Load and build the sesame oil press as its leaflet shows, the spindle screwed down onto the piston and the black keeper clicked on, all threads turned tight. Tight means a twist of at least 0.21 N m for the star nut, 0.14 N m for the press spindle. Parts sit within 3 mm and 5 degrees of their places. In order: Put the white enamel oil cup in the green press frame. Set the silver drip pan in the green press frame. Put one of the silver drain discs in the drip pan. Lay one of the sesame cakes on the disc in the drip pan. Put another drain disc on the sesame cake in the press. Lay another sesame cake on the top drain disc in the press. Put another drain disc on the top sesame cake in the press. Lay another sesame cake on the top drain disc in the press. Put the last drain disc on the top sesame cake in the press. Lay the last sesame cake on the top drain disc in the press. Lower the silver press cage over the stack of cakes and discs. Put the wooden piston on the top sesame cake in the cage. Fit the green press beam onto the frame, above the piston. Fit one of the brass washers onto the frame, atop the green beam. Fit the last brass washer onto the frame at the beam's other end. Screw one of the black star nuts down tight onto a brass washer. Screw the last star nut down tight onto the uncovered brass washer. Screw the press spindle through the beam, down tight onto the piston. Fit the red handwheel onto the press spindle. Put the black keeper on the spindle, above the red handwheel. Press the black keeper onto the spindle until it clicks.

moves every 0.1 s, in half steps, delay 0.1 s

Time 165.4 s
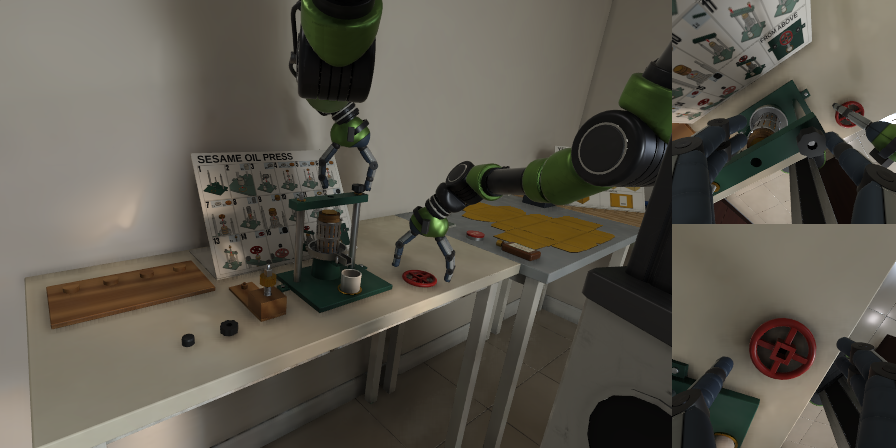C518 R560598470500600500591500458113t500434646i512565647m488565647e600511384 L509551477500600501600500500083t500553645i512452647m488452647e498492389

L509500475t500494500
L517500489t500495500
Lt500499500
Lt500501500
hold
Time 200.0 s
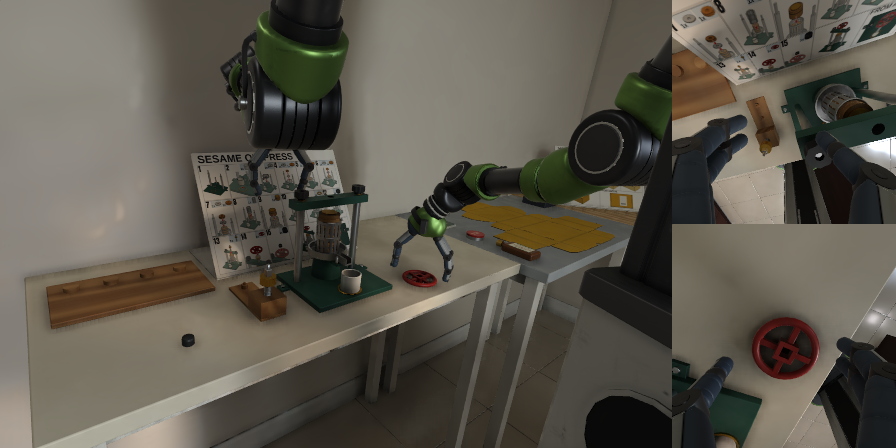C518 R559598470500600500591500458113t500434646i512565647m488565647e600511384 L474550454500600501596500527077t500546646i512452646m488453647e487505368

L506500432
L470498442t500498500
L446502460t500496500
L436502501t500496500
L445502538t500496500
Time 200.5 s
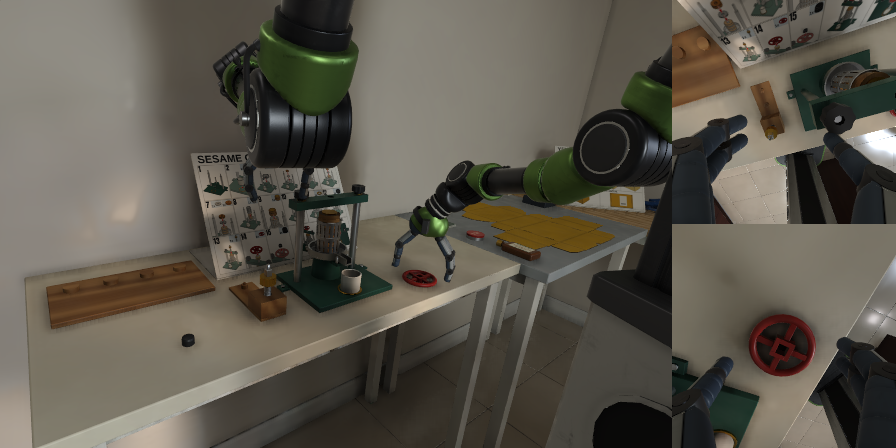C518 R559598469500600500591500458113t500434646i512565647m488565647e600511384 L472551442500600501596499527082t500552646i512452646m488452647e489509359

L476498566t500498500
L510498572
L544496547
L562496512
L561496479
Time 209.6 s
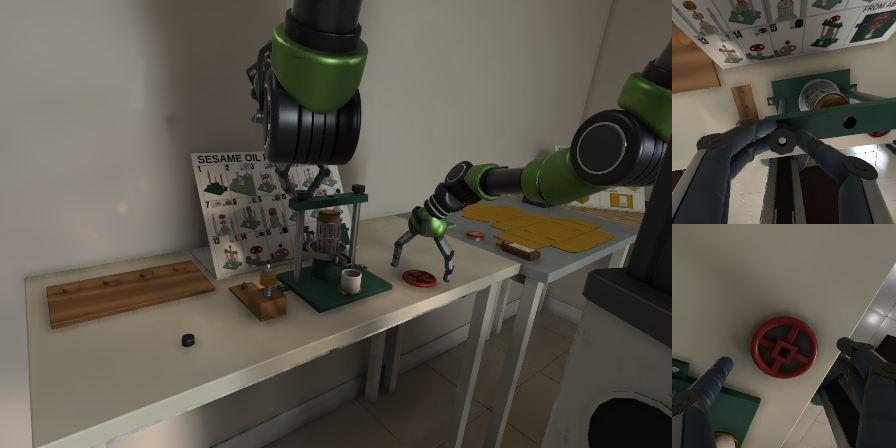C518 R559598469500600500591500458113t500434646i512565647m488565647e600511384 L485551453500600501594500535019t500519644i512486645m488480646e492508363

L503496489i500514494m500525490
hold
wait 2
Lt500486495i500506498m500513496
L501498487t500501500i500501500m500501500
Lt500501500i500499500m500499500
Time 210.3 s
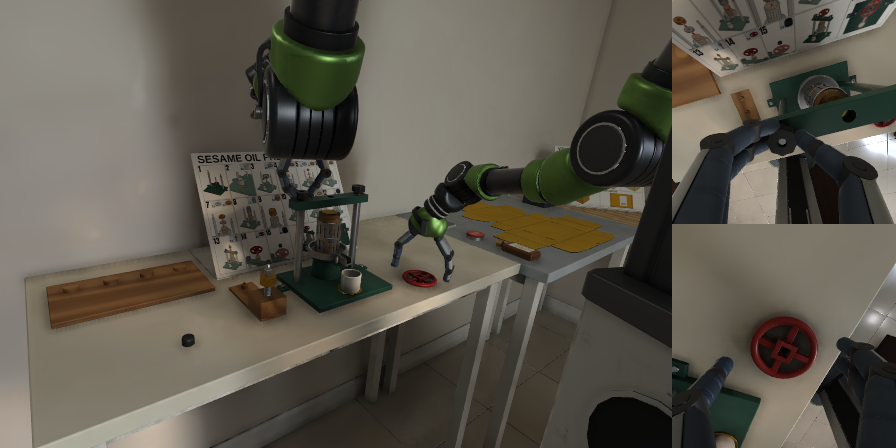C518 R559598469500600500591500458113t500434646i512565647m488565647e600512384 L485551453500600501596500528019t500519644i512487645m488480646e492507365

L503496489t500502500i500498500m500497500
L503484489t500502500i500497500m500496500
L503466489t500507500i500488500m500492500
L497452480t500517500i500479500m500486500
L492452469t500515501i500479500
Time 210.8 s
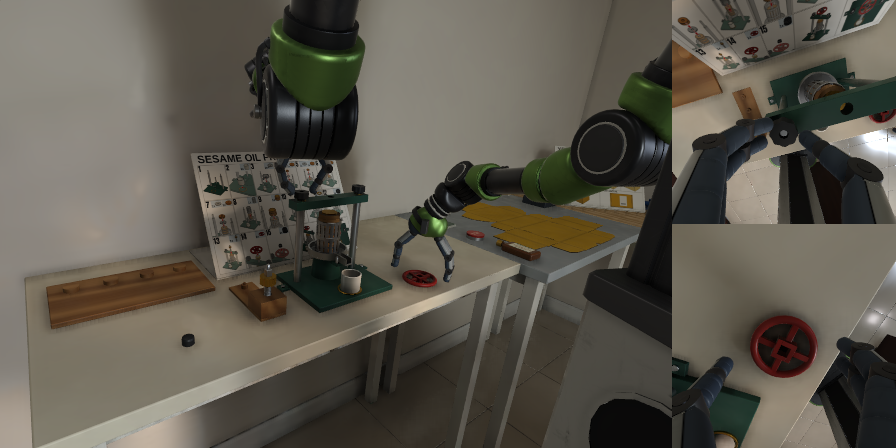C518 R559598469500600500591500458113t500434646i512565647m488565647e600511384 L485548452500600500596500527034t500527645i512478646m488473647e492507365

L480476441t500509501i500488501
L473504416i500496501
L468542405i500501501
L469570407i500501500
L472592415
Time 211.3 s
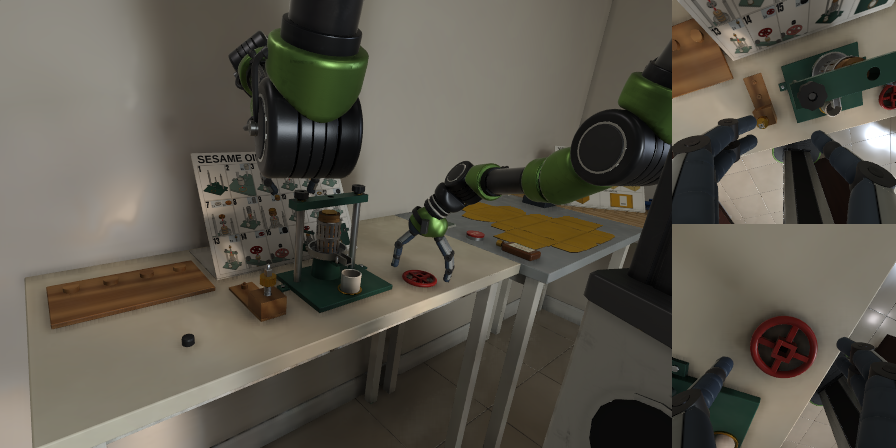C518 R559598469500600500591500458113t500434646i512565647m488565647e600511384 L480547438500600500596500527058t500539646i512463647m488463646e492511356

L476604422
L479608431
L483604441
L487588456
L492566472
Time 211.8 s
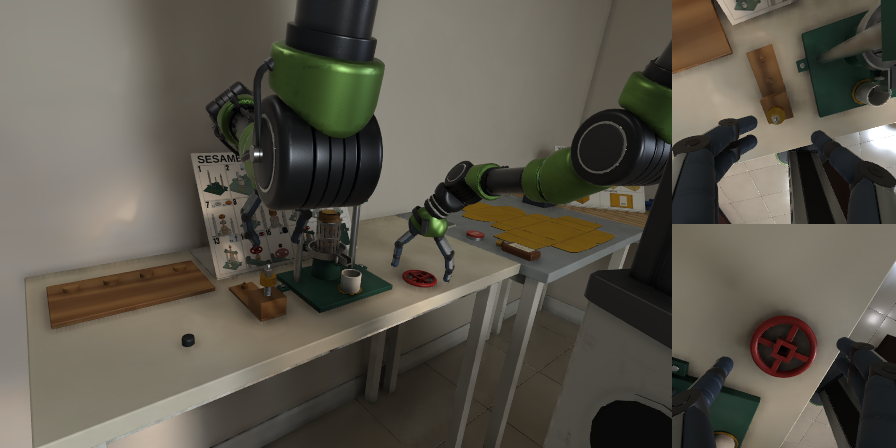C518 R559598469500600500591500458113t500434646i512565647m488565647e600511384 L475569423501600500596499527058t500539646i512463646m488463646e495515341

L497540486
hold
hold
hold
hold
hold
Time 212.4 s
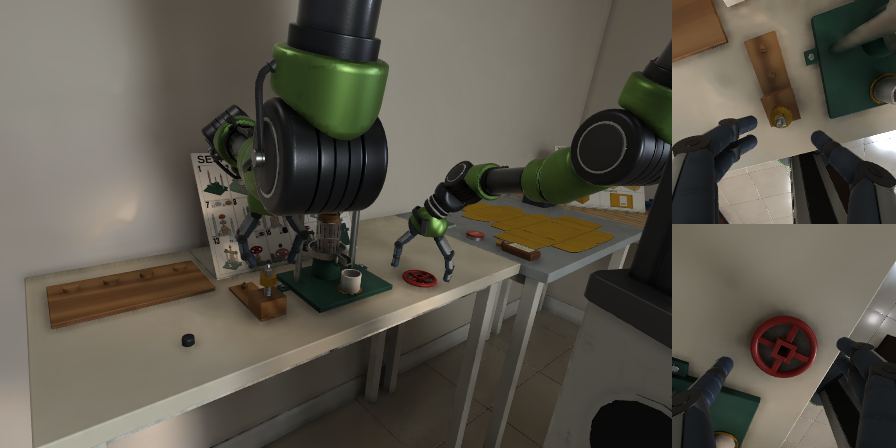C518 R559598469500600500591500458113t500434646i512565647m488565647e600511384 L474576421500600500596500527058t500539646i512463646m488463646e496515339

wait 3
L497512503t500495500i500505500m500505500
L493526507
L493544507499502499500t500495500i500505500m500505500
L496552504t500495500i500505500m500505500
L499548499t500495500i500505500m500505500
L500536497t500495500i500505500m500505500
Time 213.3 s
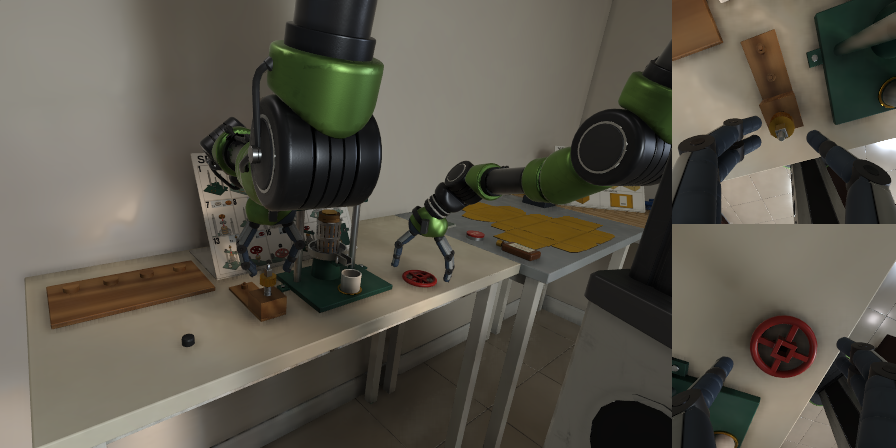C518 R559598469500600500591500458113t500434646i512565647m488565647e600511384 L473583422501600499597499526047t500533646i512468647m488468647e495515341

L501520496t500495500i500505500m500505500
Lt500495500i500505500m500505500
Lt500495500i500505500m500505500
Lt500495500i500505500m500505500
Lt500495500i500505500m500505500
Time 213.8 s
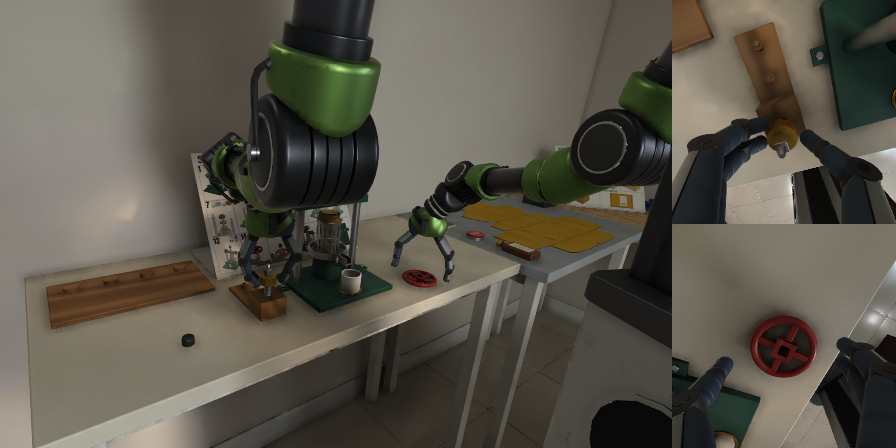C518 R559598469500600500591500458113t500434646i512565647m488565647e600511384 L473588422501600499597499526033t500525646i512476647m488476647e495515342

Lt500495500i500505500m500505500
Lt500495500i500505500m500505500
Lt500498500i500501500m500501500
L501498499t500494498i500504499m500503499
L501494499t500490496i500507497m500506497
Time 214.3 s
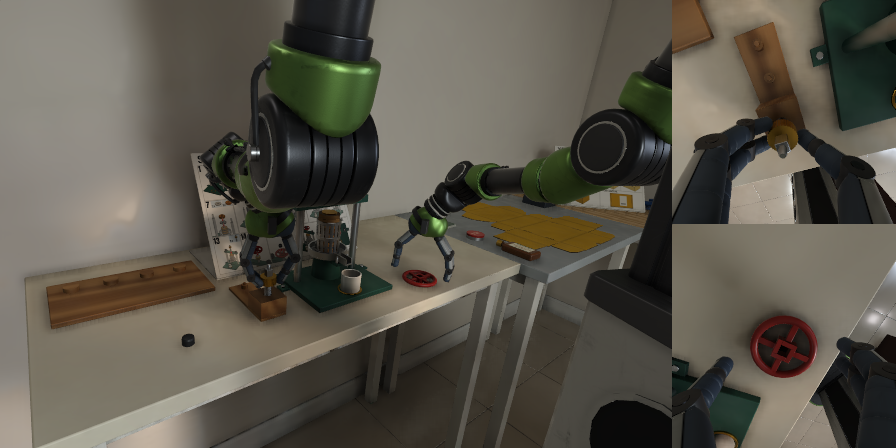C518 R559598469500600500591500458113t500434646i512565647m488565647e600511384 L473587422501600499597499526025t500522646i512479647m488480647e495515342

L500480500t500488495i500509497m500509497
L500460500t500490496
L500440500t500489496i500510497m500509497
L503424500501498501500t500490497
L508410506501490501500
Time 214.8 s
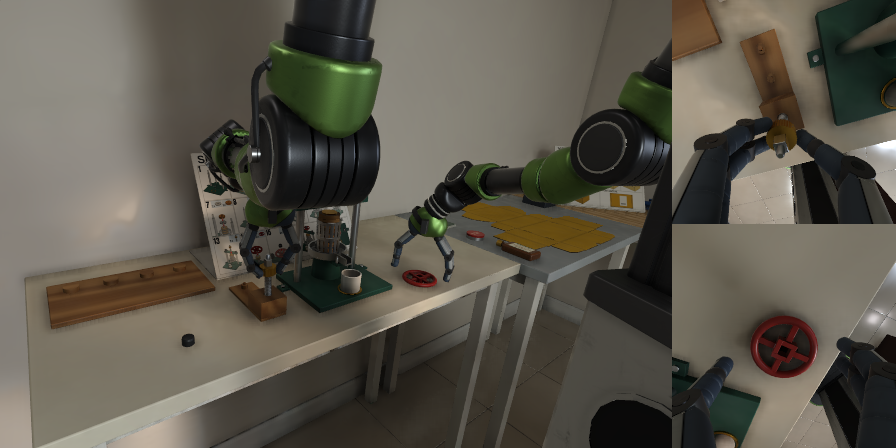C518 R559598469500600500591500458113t500434646i512565647m488565647e600511384 L473581422501600500597499526022t500520645i512479647m488480646e495515341

L516400513500480500500
L524398524500468500500
L530400533500460500500
L534404540500456500500
L538408544500454500500
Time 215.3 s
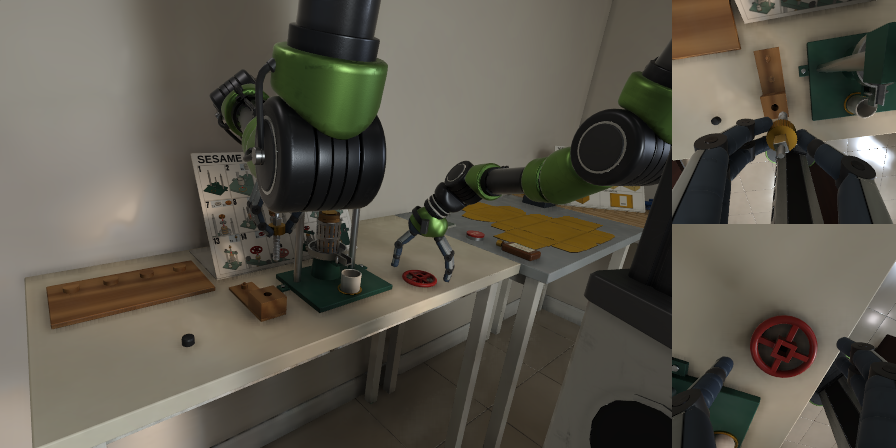C518 R559598469500600500591500458113t500434646i512565647m488565647e600511384 L477561426500600500590500544023t500520645i512480647m488481646e496515340

L539410548500454500500
L541412552500452500500
L541416555500452500500
L542418560500454500500
L544424564501454499500
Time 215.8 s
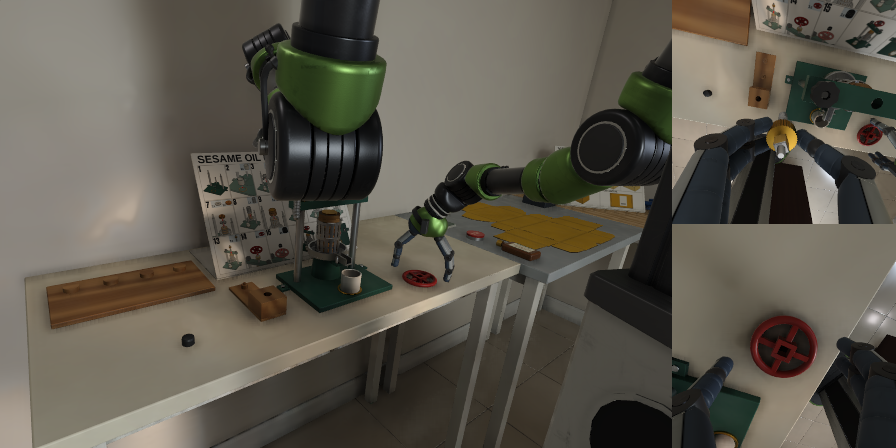C518 R559598469500600500591500458113t500434646i512565647m488565647e600511384 L485542438500600499570501572023t500520645i512480647m488481646e497514346

L545430568501454499500
L546444575500452500500
L548458582500454500500
L549486584500456500500
L546510581503460500500
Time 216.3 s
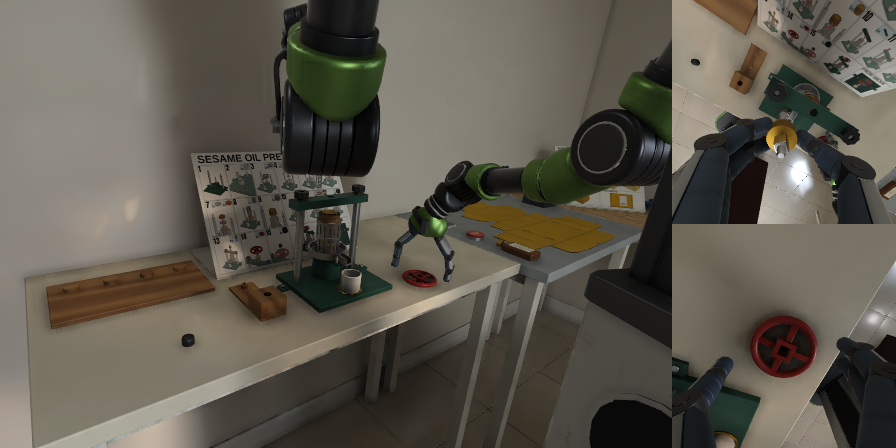C518 R559598469500600500591500458113t500434646i512565647m488565647e600511384 L495530454500600499542501591023t500520645i512480647m488481646e498510359

L537530562501472501500
L524536541501482501500
L510526518
L503514506
hold
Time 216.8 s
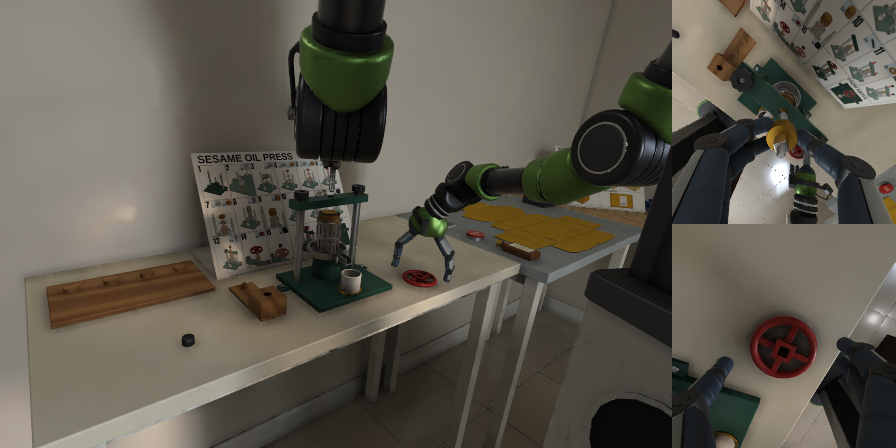C518 R559598469500600500591500458113t500434646i512565647m488565647e600511384 L501536465500600499526501597023t500520645i512480647m488481646e501507366

hold
hold
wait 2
L500502497
L499506496
L499510496499500501500
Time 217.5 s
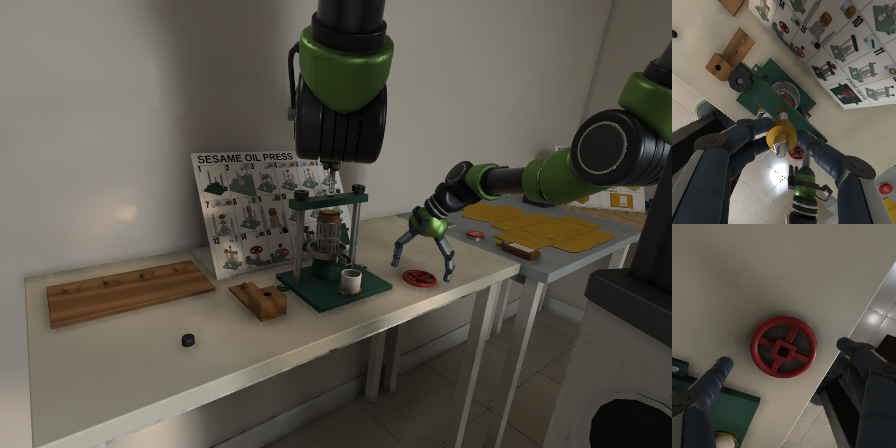C518 R559598469500600500591500458113t500434646i512565647m488565647e600511384 L501537465500600500526500597023t500520645i512480647m488481646e501507366

L500512497
L501516499
L501520499
L500526497
L500528497500508500500
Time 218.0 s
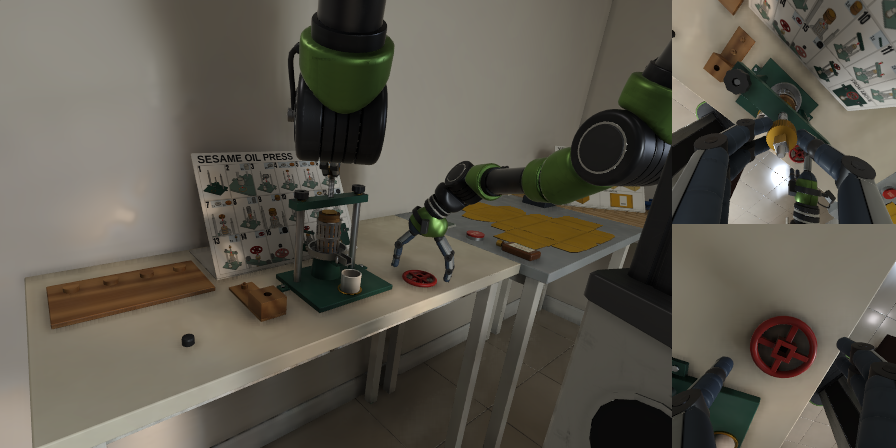C518 R559598469500600500591500458113t500434646i512565647m488565647e600511384 L501540465499600499526501597023t500520645i512480647m488481646e501508365

L501520496500544500500
L501508496500586500500
L501500496501616499500
L501500496501630499500
L501500496501634499500
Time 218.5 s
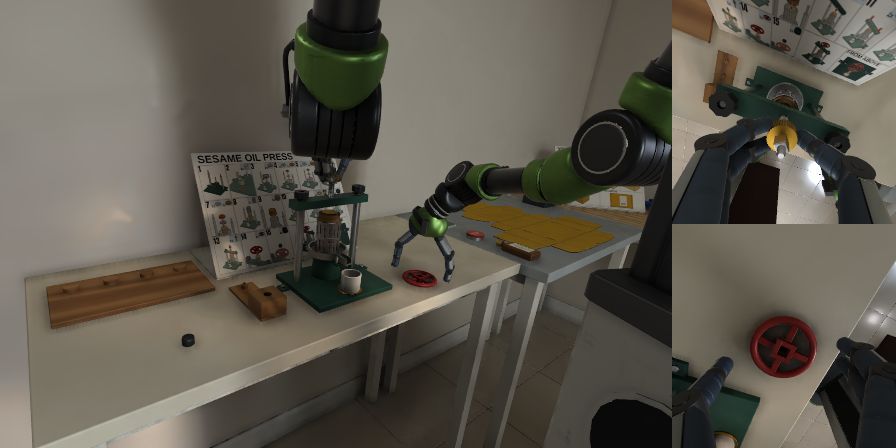C518 R559598469500600500591500458113t500434646i512565647m488565647e600511384 L501544465498600499568502574022t500520645i512480647m488481646e499507367

L501498496501628499500
L500498497501590499500
L501498499500548497500
hold
hold
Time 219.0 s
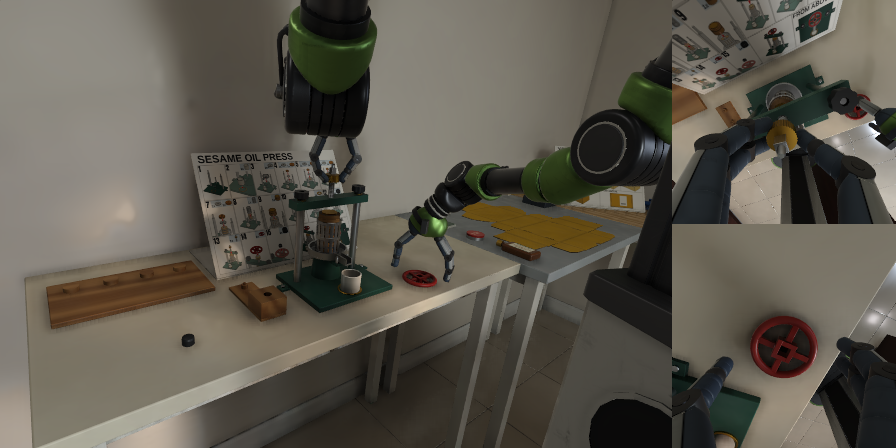C518 R559598469500600500591500458113t500434646i512565647m488565647e600511384 L501544464499600501599501514022t500520645i512480647m488481646e496501376

hold
L501500499t500492498i500508498m500506499
Lt500497499i500503499m500502499
L501502499t500501500i500499500m500499500
L496502501t500502500i500498500m500498500
L470498513t500504500i500497500m500497500
L448496521t500504500i500496500m500496500
L453494504t500512500i500489500m500488500
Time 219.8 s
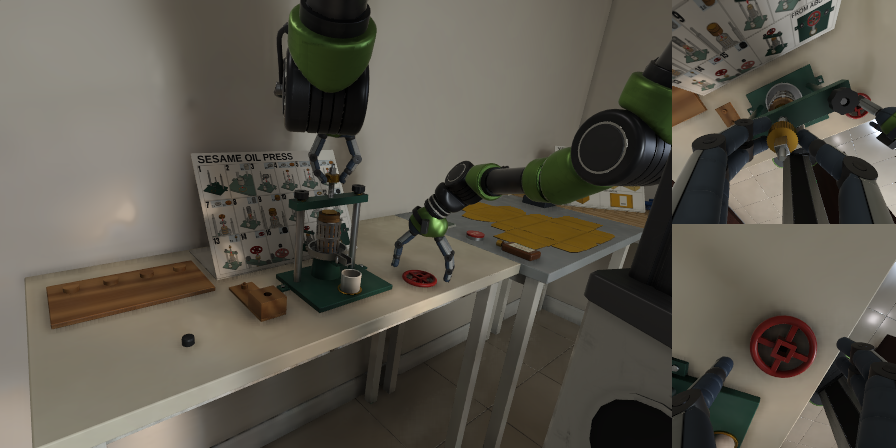C518 R559598469500600500591500458113t500434646i512565647m488565647e600511384 L500544465500600500599500513028t500523646i512477647m488478647e495501378

L470498476t500518498i500482500m500481500
L478498449t500525497i500476500m500475500
L472500438t500523497i500481500
L456498448t500516497i500488499
L445500470t500502500
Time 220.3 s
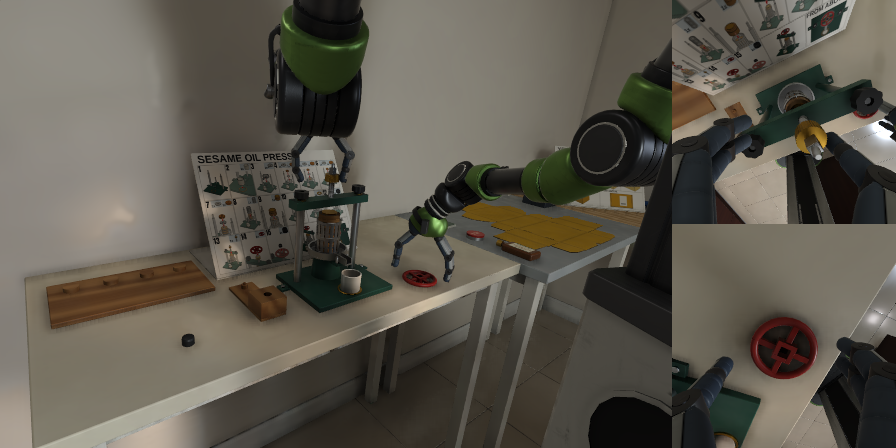C518 R559598470500600500591500458113t500434646i512565647m488565647e600511384 L494544463500600500599500513078t500552645i512457647m488457647e493502374

L443500503t500493502m500498500
L453502532t500490503
L476500555t500488503
L500500571t500490502
L532504564t500496501
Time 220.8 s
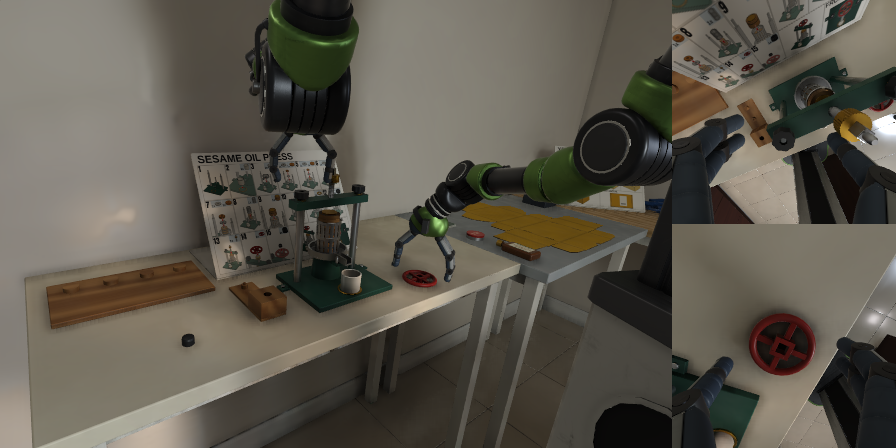C518 R559597468500600500591500458113t500434646i512565647m488565647e600511385 L483544459500600500599500510085t500552645i512449646m488449647e488500376

L556504531t500502500
L559500492t500505500
L551496458t500507499
L529496438t500509499
L503498426t500507499
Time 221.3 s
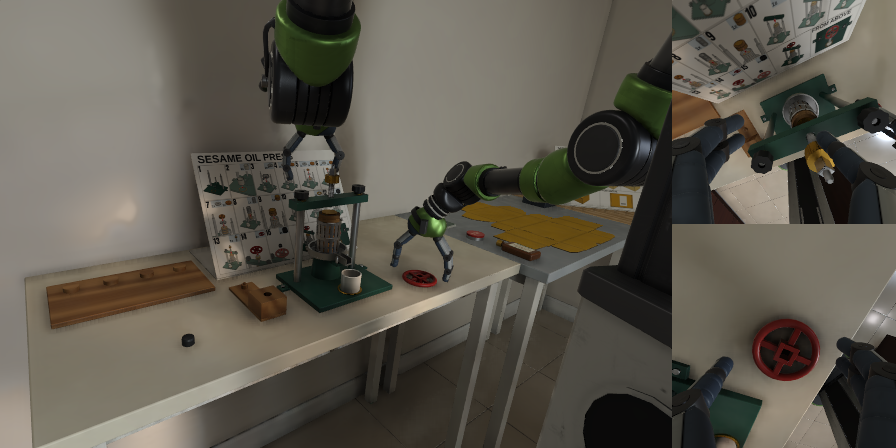C518 R559598470500600500591500458113t500434646i512565647m488565647e600512384 L490545468499600501599500514081t500548646i512449646m488449647e491499379

L470500445
L448502473t500498500
L445504510
L455502539t500497500
L483500556
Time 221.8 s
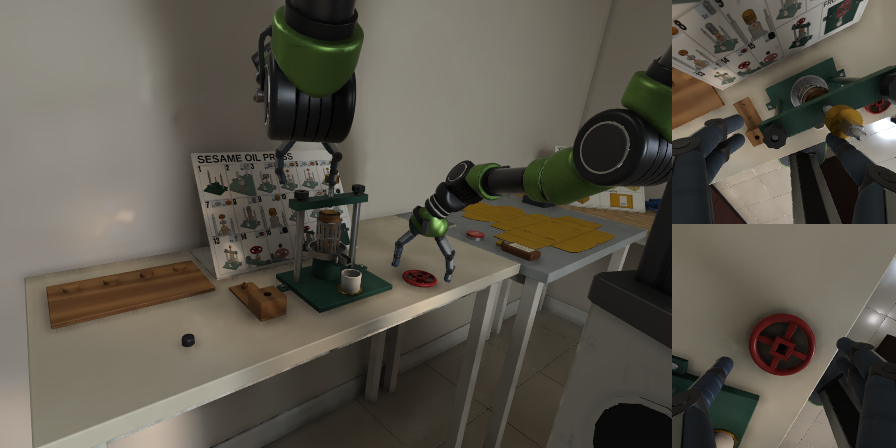C518 R559598469500600500591500458113t500434646i512565647m488565647e600511384 L485545457500600500599500513088t500555645i512449646m488449647e490503373

L511500565
L542500545
L561498519t500505500
L561498485t500506500
L548498458t500507500
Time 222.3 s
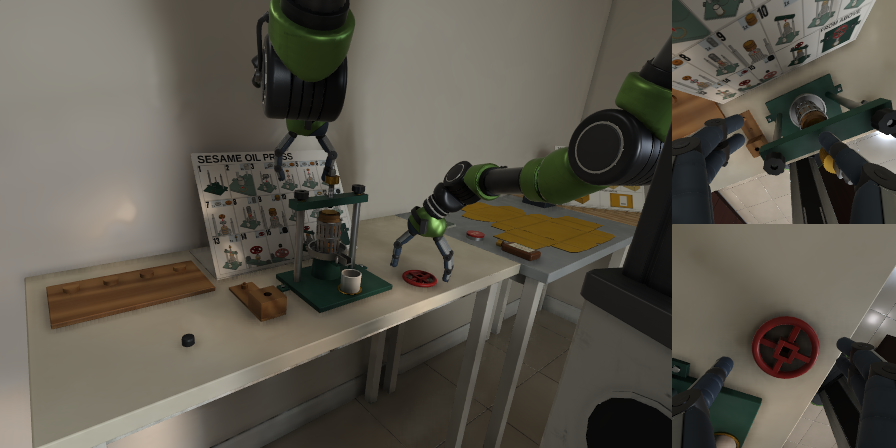C518 R558598470500600500591500458113t500434646i512565647m488565647e600511384 L486545468500600500599500513081t500547646i512449646m488449647e489497381

L524500439t500507500
L497500435t500502500
L469500452t500499500
L449502477t500497500
L446502511t500496500
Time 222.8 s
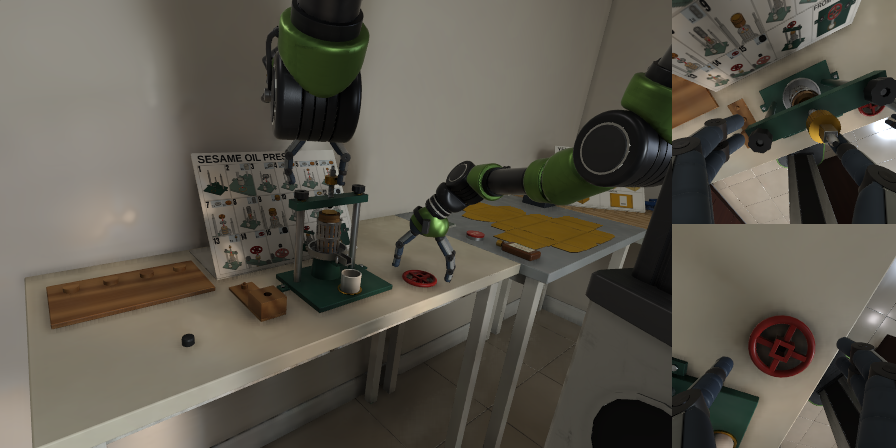C518 R559598469500600500591500458113t500434646i512565647m488565647e600511384 L490545458499600501599501514091t500557645i512449646m488449647e492503372

L456502538t500495500
L481500558t500494501
L510500569t500497500
L542500548t500501500
L561500519t500504500
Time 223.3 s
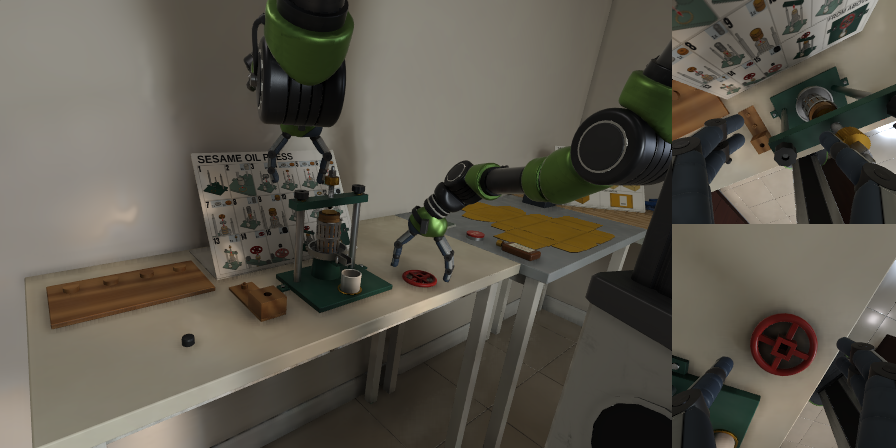C518 R558598469500600500591500458113t500434646i512565647m488565647e600511385 L482546464500600500599500512081t500547646i512449646m488449647e488498379

L559498483t500506500
L548498455t500508500
L524498436t500508499
L497500432
L466500455
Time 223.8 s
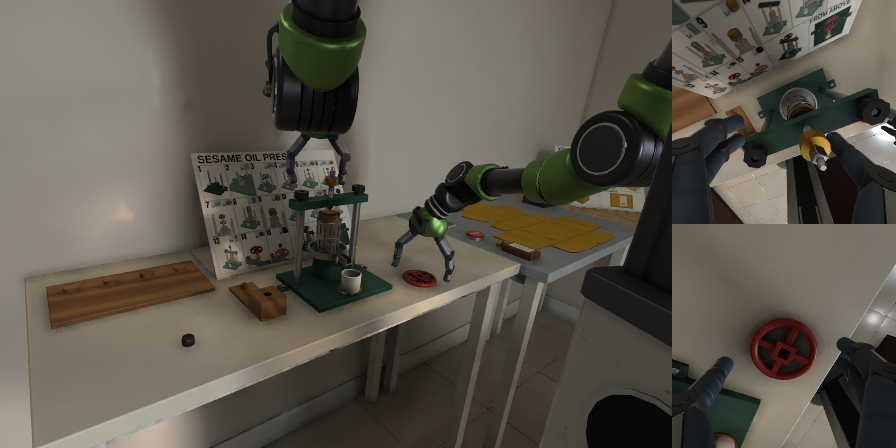C518 R559598470500600500591500458113t500434646i512565647m488565647e600512384 L492546463499600500599501514090t500556645i512449646m488449647e492501376

L448502481t500498500
L446502514t500497500
L457502539t500495501
L484500558501498501500t500494501
L512500569
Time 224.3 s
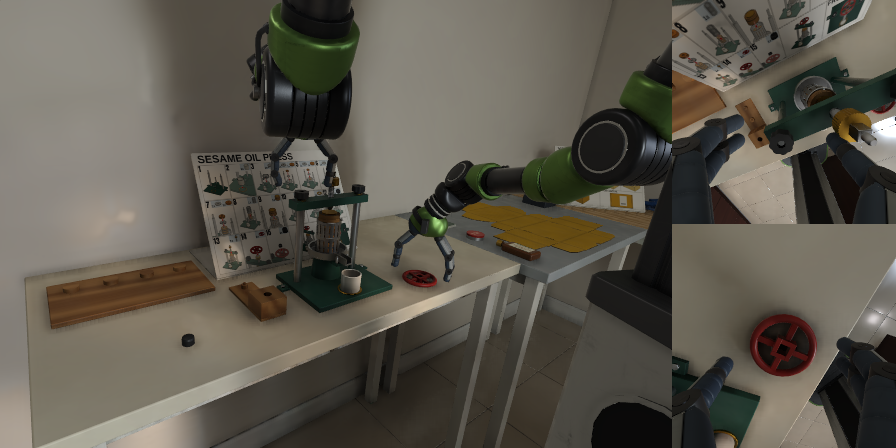C518 R559598469500600500591500458113t500434646i512565647m488565647e600511385 L483546458500600500599500511087t500553645i512449646m488449647e489502374

L544500547
L562500517t500505500
L559498480t500507500
L547498454t500508500
L520498435t500507499
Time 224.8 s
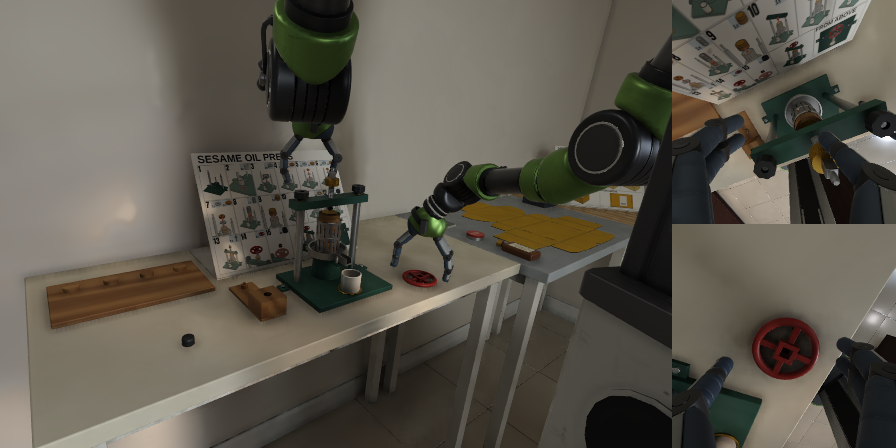C518 R559598470500600500591500458113t500434646i512565647m488565647e600511384 L489546468499600501599501514082t500548646i512449646m488449647e491498380

L500500435
L502500456
L517502480t500497500
Lt500497500
L516500501
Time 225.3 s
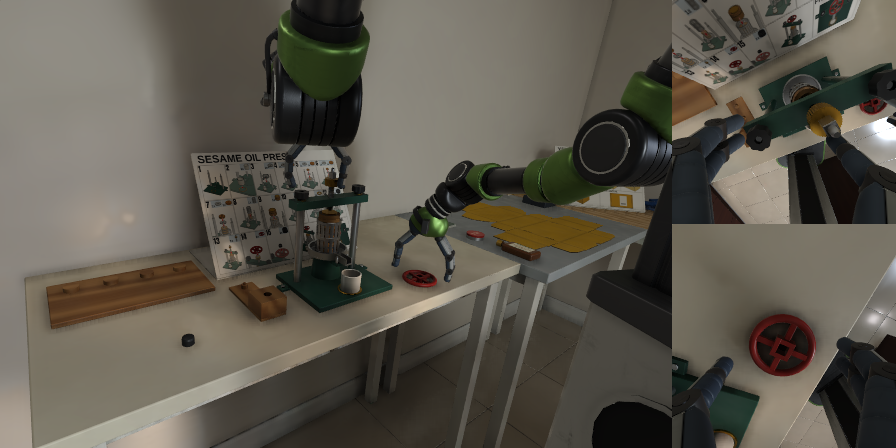C518 R559598469500600500591500458113t500434646i512565647m488565647e600511384 L492546457499600501599501514089t500555645i512449646m488449647e493504371

hold
hold
hold
hold
hold
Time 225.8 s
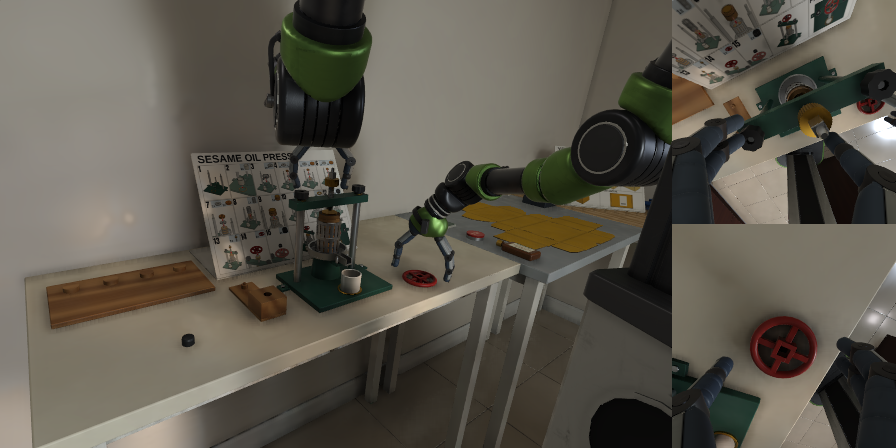C518 R559598469500600500591500458113t500434646i512565647m488565647e600511384 L494546458499600501599501513087t500553645i512449646m488449647e494504371

hold
hold
hold
L500500497
hold
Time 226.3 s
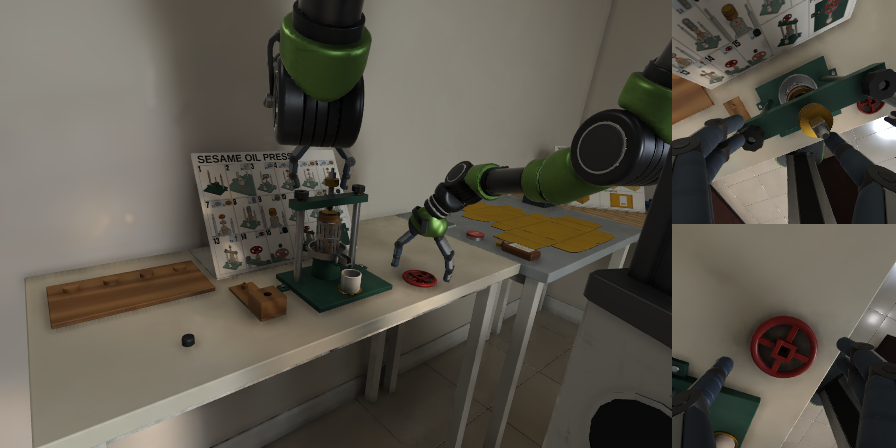C518 R559598469500600500591500458113t500434646i512565647m488565647e600511384 L494547458499600500599501513087t500553645i512449646m488449647e494504371

hold
hold
L500498537
L497496571
L484494569
L473496535
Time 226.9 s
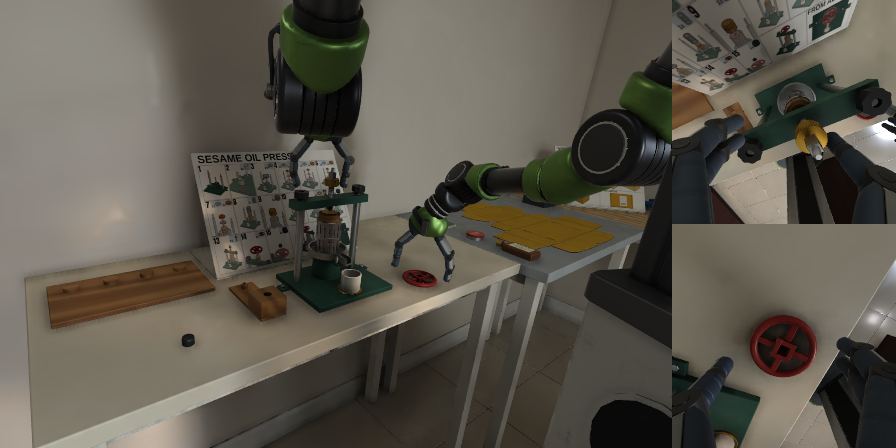C518 R559598469500600500591500458113t500434646i512565647m488565647e600511384 L493547465499600500599501513087t500553645i512449646m488449647e493501376

L483498491
L502498462
L507500445
L495500438t500497501
L466500443t500495501
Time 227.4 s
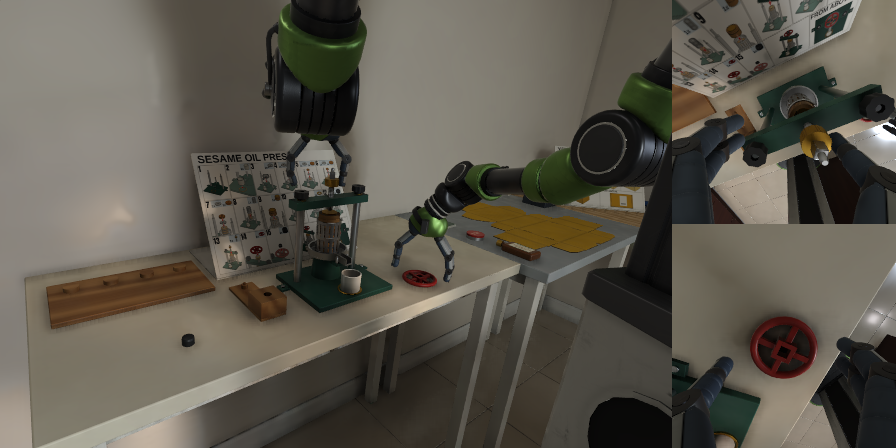C518 R559598469500600500591500458113t500434646i512565647m488565647e600511384 L492547462499600501599501514090t500557645i512449646m488449647e492501376

L442500459t500493501
L432500500t500493501
L439500541t500495501
L474498571t500499500
L514498574t500502500
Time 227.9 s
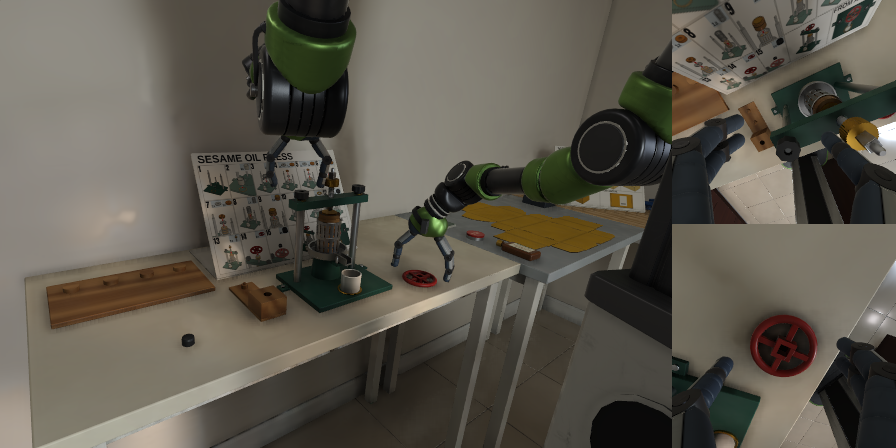C518 R559598469500600500591500458113t500434646i512565647m488565647e600511384 L481547461500600501599500513083t500550646i512449646m488449647e489502374

L549496544
L568496506
L561496471
L544498451
L517500438
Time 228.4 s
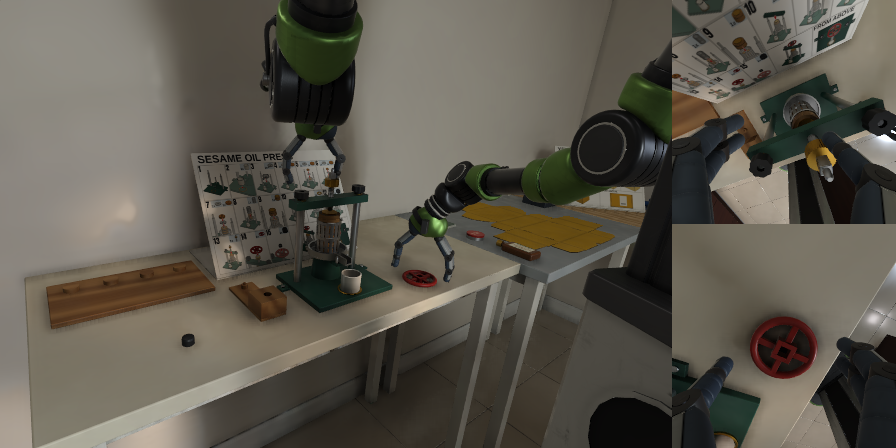C518 R559598469500600500591500458113t500434646i512565647m488565647e600511384 L490547467499600501599501514087t500553646i512449646m488449647e491498380

L496500436t500498500
L497498455t500496500
L513500476t500495500
L518500493
L516500499t500499500
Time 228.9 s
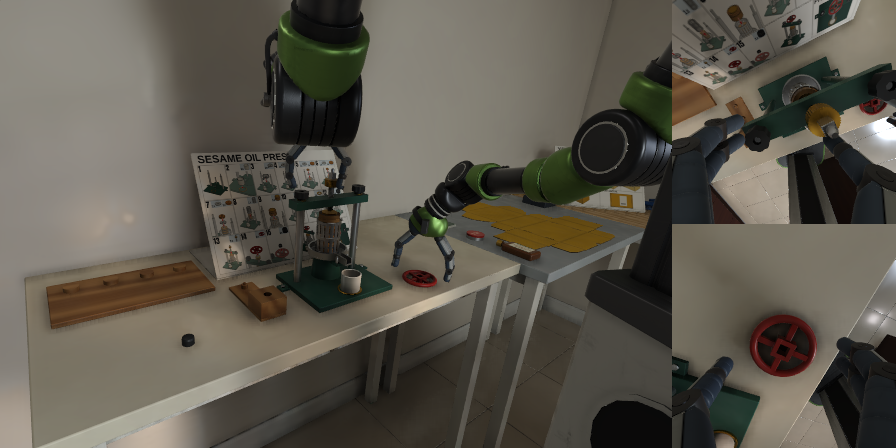C518 R559598469500600500591500458113t500434646i512565647m488565647e600511384 L493547457499600501599501513085t500552645i512449646m488449647e493504371

Lt500501500
L503498497
hold
hold
hold
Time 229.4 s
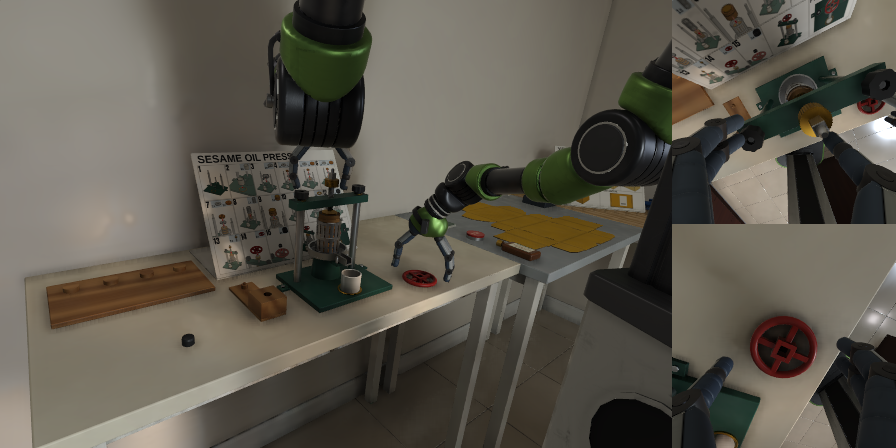C518 R559598469500600500591500458113t500434646i512565647m488565647e600511384 L494547458499600500599501513086t500552645i512449646m488449647e494504371

L515498516500456500500t500496500i500505500m500504500
L532498533500412500500t500488500i500513500m500512500
L541498538500380500500t500488500
L538498533500370500500t500488500i500512500m500512500
L523498520501368501500t500488500i500512500m500512500
